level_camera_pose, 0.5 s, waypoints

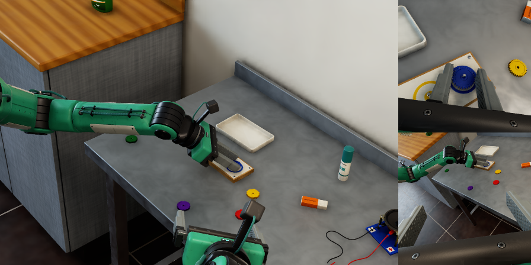R 53 759 746, -5 37 93, 98 20 -3, 110. L 121 1062 1269, 79 61 4, 5 1 -100, 31. Camera 1093, 2 61 79, 100 -3 0
R513690436495537593598520497110 L530765567579561504505501400031

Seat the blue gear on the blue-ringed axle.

L530767567579562504505500400046
